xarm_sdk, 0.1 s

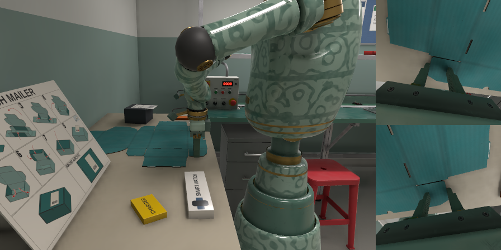R 333 -261 15, 0 7 -100, 3 -100 -7, 42. L 326 63 15, 0 -7 -100, 4 -100 7, 42. Base. Camera 334 938 361, 2 -96 -28, -100 -3 1
right.set_servo_cartesian([333.0, -261.1, 15.3, -176.2, 0.1, 1.6])
right.set_gripper_position(321)
left.set_servo_cartesian([325.8, 62.6, 14.8, 176.1, 0.1, 2.2])
left.set_gripper_position(325)
base.move(0.0, 0.0, 0.0)

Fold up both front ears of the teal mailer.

right.set_servo_cartesian([332.6, -255.4, 27.2, -175.1, 0.0, 1.7])
right.set_gripper_position(306)
left.set_servo_cartesian([325.6, 57.4, 27.1, 175.0, 0.0, 2.2])
left.set_gripper_position(314)
